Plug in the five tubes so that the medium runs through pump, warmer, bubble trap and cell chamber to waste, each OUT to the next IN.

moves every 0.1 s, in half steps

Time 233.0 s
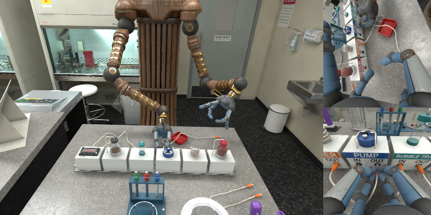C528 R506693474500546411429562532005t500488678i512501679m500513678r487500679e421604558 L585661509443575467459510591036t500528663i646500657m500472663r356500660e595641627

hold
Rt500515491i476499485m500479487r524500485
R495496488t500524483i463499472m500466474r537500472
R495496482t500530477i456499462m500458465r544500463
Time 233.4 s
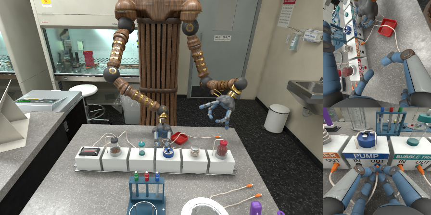C528 R506693473500546411429562532004t500489678i511501679m500513678r487500679e421604558 L585661509443575467459510591036t500528663i646500657m500472663r356500660e595641627

R493496480t500530477i456499462m500458465r545500462
R491496477498500500500
R490496473
R490494469
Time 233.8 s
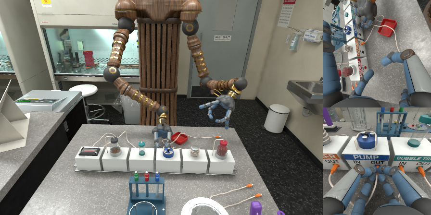C528 R506693472500546411429562532003t500490677i510502678m499513678r487500679e421603557 L585660509443575466459510591036t500528663i646500657m500472663r356500660e595641627

R490494469
R490492467
hold
R490494469
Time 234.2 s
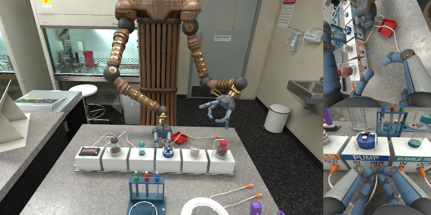C528 R506692472501547412428562532003t500491677i510503678m499513678r487500679e421603557 L585660510443575466459510591036t500528663i646500657m500472663r356500660e595641627

R493496482
R496498498
R498500506
R499500510
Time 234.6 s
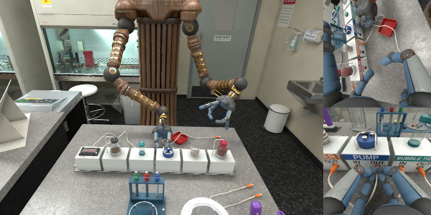C528 R506693472500545411429562532003t500490677i510502678m500513678r487499679e421604557 L585661509443575467459509591036t500528663i646500657m500472663r356500660e595641627

R499500510
R499500510
Rt500524482i460499465m497461467r542504464
Ri460499464m498460466r543504463
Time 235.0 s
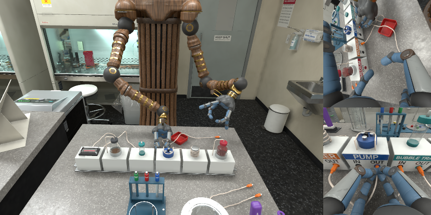C528 R506692473500545411429563531000t500494675i508501677m502511677r489496678e421604558 L585661509443575466459510591036t500528663i646500657m500472663r356500660e595641627

R498498502500500500500t500524482
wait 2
R498500502
R498498502
hold
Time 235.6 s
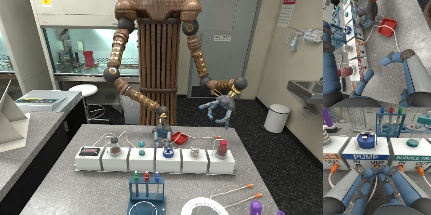C528 R506692473500545411429563531000t500494675i509502678m502512677r488497679e421604558 L585661509443575467459510591036t500528663i646500657m500472663r356500660e595641627

hold
hold
L498498504
R498500504t500519485i463498469m498464471r538503468 L507506510502502494500
R498502506t500504495i484498486m498483487r518503485 L517516515503504488500
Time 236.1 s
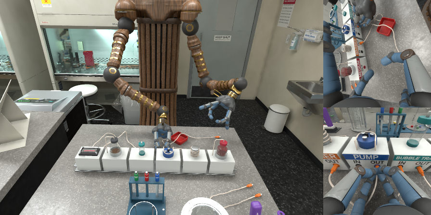C528 R506692473500545410429563531000t500494675i510501678m502512677r488497679e421604558 L586662510445577468460510591036t500528663i646500657m500472663r356500660e595641627

R498502506502500498500t500486502i508498498m498506498r495503497 L523522519505506482500
R500502506t500482504i515499501m498513501r488504500 L525524522506508476500
Rm498515503r487505501 L525526522508510471500
R498496506m499513504r488503503 L523528521510510469500
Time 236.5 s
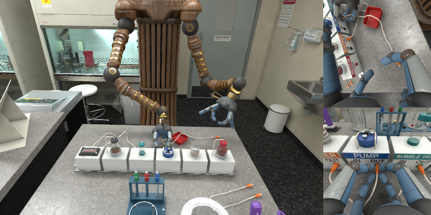C528 R506693474500545411429563532027t500477678i523500678m500524678r477500678e421604558 L593668515459588475469512594036t500528663i646500657m500472663r356500660e596641628

R497482514m500504502r496500502 L521528519512510469500
R498466528 L521528519512512471500
R495452542500504492500m500498500r502499500 L519528517512512471500e527486490
R491442553499508484500 L517530517512512471500
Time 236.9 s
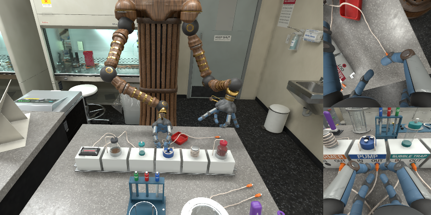C528 R505685481501546411432566533031t500475679i525500679m500525679r475500679e416603558 L599676518478597487480509598036t500528663i646500657m500472663r356500660e600639627

R485442549499514476500 L519534517514512471500
R481450543498516470500 L519540517514512471500
R478458537496516466500 L517550515512512475500
R476462534496518466500 L515558513511510479500
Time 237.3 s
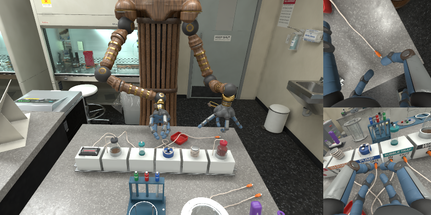C528 R502675489501545411450578539030t500475679i525500679m500525679r475500679e405606563 L603685522495600497489502599036t500528663i646500657m500472663r356500660e603638626

R476464532498518466500 L511558509505506488500e500500500
R478464531498516466500 L504552508e496504504
R478466531496516468500 L500542506
R478466531496518468500 L498528502
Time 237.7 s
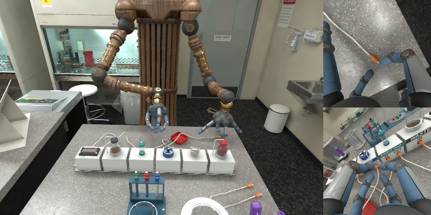C528 R496667497501544410480588543030t500475679i525500679m500525679r475500679e396611571 L605697523500600500492500600036t500528663i646500657m500472663r356500660e601639627

R478466531498516466500 L498514502
R476464532498516466500
R474464534498516468500
R474464536498516470500
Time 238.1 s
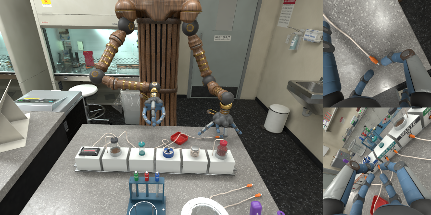C528 R491659504501543410508590543030t500475679i525500679m500525679r475500679e389616581 L605699523500600499492501600036t500528663i646500657m500472663r356500660e601639628

R478466533498512474500
R480468529499510478500
R480472525499508484500
R483478521497506490500
